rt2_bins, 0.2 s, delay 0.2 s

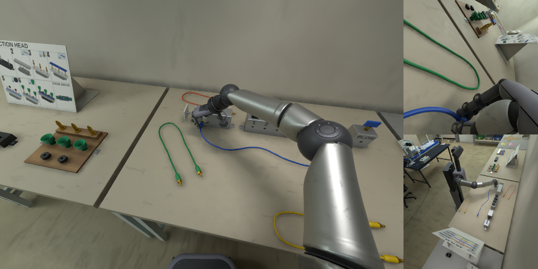R 603 9 902, 10 3 -99, 21 98 5, 8, tips 14 24 106, 20 42 106, 6 47 107, -8 36 48. Base. Head 0 49. Camera 129 -1 1384, 66 0 -75, 0 -100 0

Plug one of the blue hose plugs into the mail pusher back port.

0 131 128 127 128 128 128 255 128 128 128 128 128 128 128 128 128 128 128 128 128 128 128 128 128
